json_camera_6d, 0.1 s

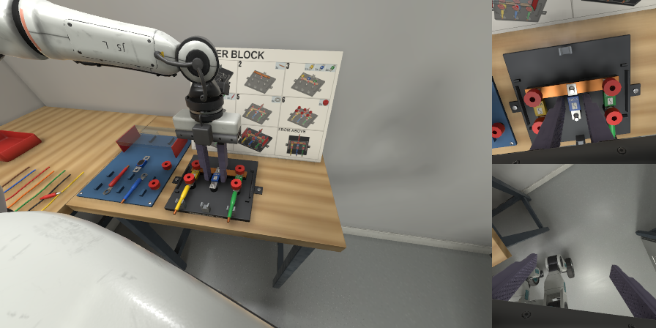R 408 114 139, 0 70 71, 69 52 -51, 128. L -80 30 432, -2 77 64, 99 11 -11, 32. Base. Camera 365, 0 -70 -71
{"right": {"position": [0.408, 0.114, 0.139], "rotation": [0.726, -0.491, 0.481, 0.687, 0.519, -0.508], "gripper": 0.128}, "left": {"position": [-0.080, 0.030, 0.432], "rotation": [0.150, -0.630, 0.762, 0.989, 0.107, -0.106], "gripper": 0.032}, "base": [0.000, 0.000, 0.000]}

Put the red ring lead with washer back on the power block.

{"right": {"position": [0.408, 0.114, 0.139], "rotation": [0.726, -0.491, 0.481, 0.687, 0.519, -0.508], "gripper": 0.128}, "left": {"position": [-0.080, 0.024, 0.426], "rotation": [0.150, -0.631, 0.761, 0.989, 0.107, -0.106], "gripper": 0.032}, "base": [0.000, 0.000, 0.000]}
